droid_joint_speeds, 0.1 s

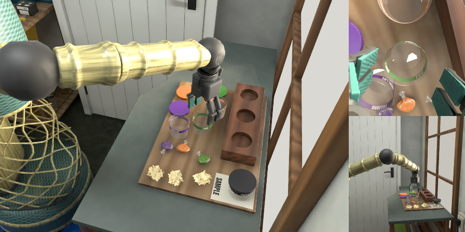R joints 120 38 50 88 115 71 3, 849 -255 909, 1 -1 -100, 56 -83 1, 86. Torso joints 532. Camera 713 -982 1631, 4 70 -71, 100 -4 1

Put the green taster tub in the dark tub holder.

[-0.11, -0.05, -0.04, -0.01, -0.04, -0.12, 0.13, 0.23, 0.000]
